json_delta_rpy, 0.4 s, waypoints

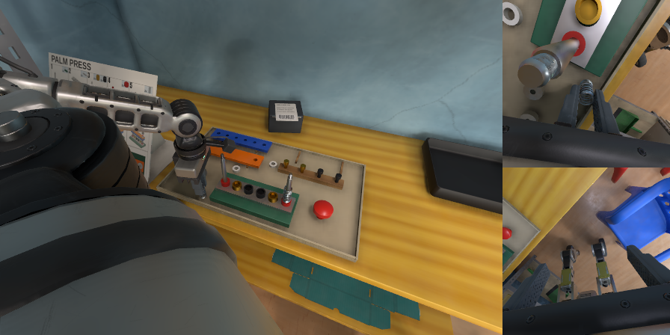R 393 -91 332, 0 0 -100, 0 -100 0, 110. L 221 463 49, 0 0 -100, -70 -71 0, 20. Base. Head 53 45. Camera 89 65 510, 43 57 -70, 80 -60 0

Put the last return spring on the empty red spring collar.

{"right": {"position": {"x": 0.1, "y": 0.2, "z": -0.3}}, "left": {"position": {"x": 0.8, "y": -0.5, "z": 19.5}, "rotation": {"roll": -0.1, "pitch": 0.0, "yaw": -0.2}, "grip": 0.10}, "base": {"forward": -0.6, "left": 0.0, "turn_left": 0.0}}
